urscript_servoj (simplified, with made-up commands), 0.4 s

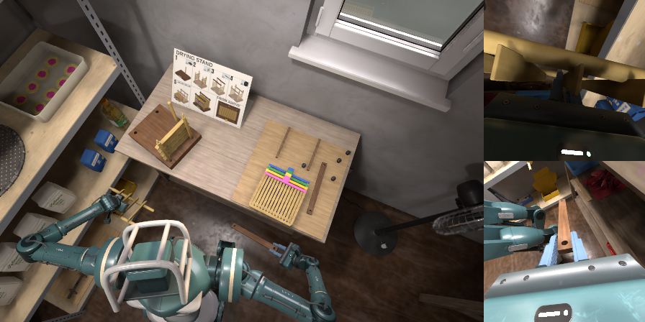R joints 68 114 -126 108 -16 52 51, 176 -393 433, 34 76 -56, 87 -48 -12, 26. L joints 69 89 -99 128 54 -65 28, 328 400 430, 20 16 -97, 35 91 23, 7. Torso joints 292. Base. Camera 77 -244 1850, 35 3 -93, 9 -100 0
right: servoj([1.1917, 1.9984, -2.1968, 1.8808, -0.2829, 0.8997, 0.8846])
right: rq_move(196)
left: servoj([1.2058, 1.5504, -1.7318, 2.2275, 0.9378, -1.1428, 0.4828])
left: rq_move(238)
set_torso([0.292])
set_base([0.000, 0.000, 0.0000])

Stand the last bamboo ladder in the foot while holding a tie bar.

right: servoj([1.1930, 1.9980, -2.1981, 1.8796, -0.2812, 0.9022, 0.8830])
right: rq_move(255)
left: servoj([1.2683, 1.6163, -1.6407, 2.2139, 1.0159, -1.0471, 0.3046])
left: rq_move(255)
set_base([0.000, 0.000, 0.0002])
